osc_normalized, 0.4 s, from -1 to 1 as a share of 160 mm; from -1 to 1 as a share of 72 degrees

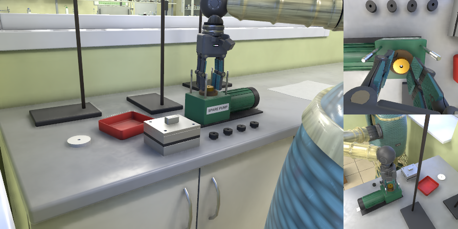R 698 -304 120, 1 0 -100, 32 95 1, 38. Camera 33 302 320, 77 -54 -32, -57 -82 2

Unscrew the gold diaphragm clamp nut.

[0.001, 0.006, 0.000, 0.004, -0.001, -0.468, 0.31]
